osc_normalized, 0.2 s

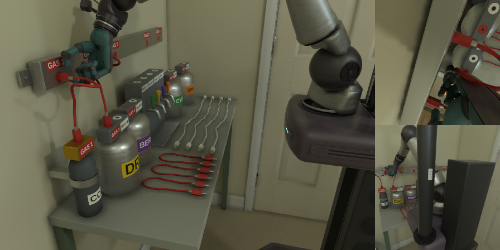R 673 215 346, 34 88 -32, 1 -34 -94, 14, tips 17 27 106, 17 68 108, 7 44 74, -10 40 66, -22 39 60. Base. Camera 239 761 508, 23 -88 -41, -97 -25 0

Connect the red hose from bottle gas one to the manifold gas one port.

[-0.127, -0.087, 0.176, -0.005, 0.018, -0.018, 0.70, 0.000, 0.000, 0.000, 0.000, 0.000, 0.000, 0.000, 0.000, 0.000, 0.000, 0.000, 0.000, 0.000, 0.000, 0.000, 0.000, 0.000, 0.000]
